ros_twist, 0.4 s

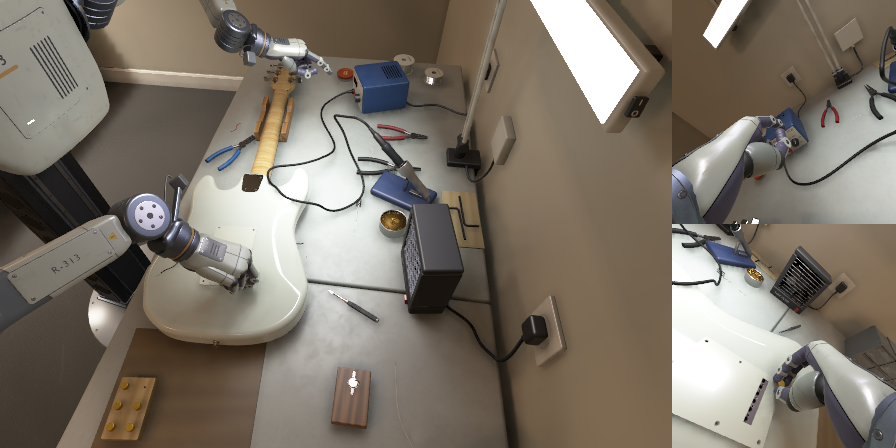R 503 -122 81, -1 0 -100, 97 24 0, 2, tips 15 38 124, 24 53 125, 6 57 125, -10 43 56, -22 42 51. L 429 464 138, 32 20 -93, -79 -48 -37, 0, tips 33 -78 94, 29 -110 121, 5 -40 64, -10 -37 59, -22 -37 54. Base. Camera 791 -405 716, -19 58 -79, 95 31 0

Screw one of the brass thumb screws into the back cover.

right_twist: {linear: {x: 0.001, y: 0.001, z: -0.002}, angular: {x: 0.01, y: 0.01, z: -1.94}}
right_gripper: {position: 0.000}
right_thumb: {thumb_x: -0.002, thumb_y: 0.000, thumb_z: 0.001}
right_index: {index_x: 0.000, index_y: 0.000, index_z: 0.000}
right_middle: {middle_x: 0.000, middle_y: 0.000, middle_z: 0.000}
right_ring: {ring_x: 0.000, ring_y: 0.000, ring_z: 0.000}
right_little: {little_x: 0.000, little_y: 0.000, little_z: 0.000}
left_twist: {linear: {x: 0.000, y: 0.000, z: 0.000}, angular: {x: 0.00, y: 0.00, z: 0.00}}
left_gripper: {position: 0.000}
left_thumb: {thumb_x: 0.000, thumb_y: 0.000, thumb_z: 0.000}
left_index: {index_x: 0.000, index_y: 0.000, index_z: 0.000}
left_middle: {middle_x: 0.000, middle_y: 0.000, middle_z: 0.000}
left_ring: {ring_x: 0.000, ring_y: 0.000, ring_z: 0.000}
left_little: {little_x: 0.000, little_y: 0.000, little_z: 0.000}
cmd_vel: {linear: {x: 0.000, y: 0.000}, angular: {z: 0.000}}
